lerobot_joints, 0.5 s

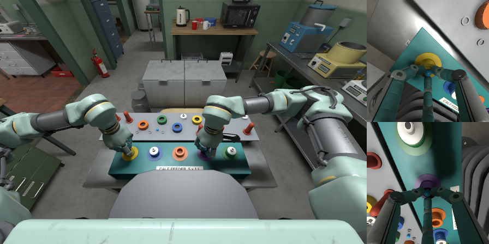R joints 84 31 -92 131 -132 109 108, 351 -98 133, -1 0 -100, -74 68 1, 15, tips 0 -17 146, 13 7 147, -13 7 147. L joints 71 57 -76 135 -138 117 19, 352 247 133, 0 0 -100, 95 -31 0, 15, tips 0 16 146, 13 -7 146, -15 -8 146. Torso joints 369. Base. Head 0 50. Camera 103 1 619, 64 0 -77, 0 -100 0
{"right_j1.pos": 83.9, "right_j2.pos": 30.9, "right_j3.pos": -91.8, "right_j4.pos": 130.8, "right_j5.pos": -132.1, "right_j6.pos": 108.7, "right_j7.pos": 107.6, "right_grip.pos": 11, "right_thumb_x.pos": 0.0, "right_thumb_y.pos": -16.5, "right_thumb_z.pos": 146.5, "right_index_x.pos": 13.3, "right_index_y.pos": 7.3, "right_index_z.pos": 146.8, "right_middle_x.pos": -12.9, "right_middle_y.pos": 7.1, "right_middle_z.pos": 146.7, "left_j1.pos": 71.2, "left_j2.pos": 57.3, "left_j3.pos": -76.0, "left_j4.pos": 135.0, "left_j5.pos": -138.0, "left_j6.pos": 117.5, "left_j7.pos": 18.7, "left_grip.pos": 11, "left_thumb_x.pos": 0.0, "left_thumb_y.pos": 15.5, "left_thumb_z.pos": 146.1, "left_index_x.pos": 12.9, "left_index_y.pos": -7.1, "left_index_z.pos": 146.2, "left_middle_x.pos": -14.6, "left_middle_y.pos": -8.3, "left_middle_z.pos": 146.2, "t1.pos": 368.7, "forward.pos": 0.0, "left.pos": 0.0, "turn_left.pos": 0.0, "pan.pos": 0.1, "tilt.pos": 50.0}

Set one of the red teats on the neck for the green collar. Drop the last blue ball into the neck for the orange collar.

{"right_j1.pos": 89.0, "right_j2.pos": 36.6, "right_j3.pos": -90.7, "right_j4.pos": 124.0, "right_j5.pos": -126.0, "right_j6.pos": 108.4, "right_j7.pos": 94.6, "right_grip.pos": 33, "right_thumb_x.pos": 0.0, "right_thumb_y.pos": -31.4, "right_thumb_z.pos": 146.2, "right_index_x.pos": 27.6, "right_index_y.pos": 15.5, "right_index_z.pos": 146.5, "right_middle_x.pos": -27.2, "right_middle_y.pos": 15.3, "right_middle_z.pos": 146.5, "left_j1.pos": 77.7, "left_j2.pos": 48.8, "left_j3.pos": -79.3, "left_j4.pos": 125.2, "left_j5.pos": -135.7, "left_j6.pos": 117.8, "left_j7.pos": 3.7, "left_grip.pos": 27, "left_thumb_x.pos": 0.0, "left_thumb_y.pos": 26.7, "left_thumb_z.pos": 146.1, "left_index_x.pos": 23.2, "left_index_y.pos": -13.3, "left_index_z.pos": 146.2, "left_middle_x.pos": -23.3, "left_middle_y.pos": -13.5, "left_middle_z.pos": 146.2, "t1.pos": 368.7, "forward.pos": 0.1, "left.pos": 0.2, "turn_left.pos": 0.0, "pan.pos": 0.1, "tilt.pos": 50.0}
